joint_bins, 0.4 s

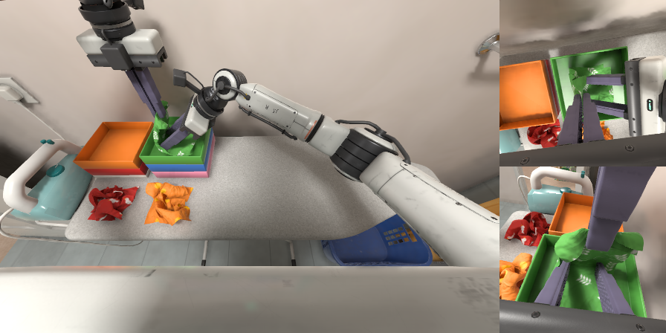R joints 68 -3 -67 65 -93 57 145, 498 242 982, 0 77 -63, 100 0 0, 44. L joints 115 41 -105 86 -72 93 -136, 506 236 1072, 0 1 -100, 0 -100 -1, 3. Torso joints 385. Base. Head 0 55. Camera 142 0 1343, 57 0 -82, 0 -100 0

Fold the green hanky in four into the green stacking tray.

128 128 128 128 128 128 128 88 128 119 126 127 125 131 135 0 128 128 128 128 128 128
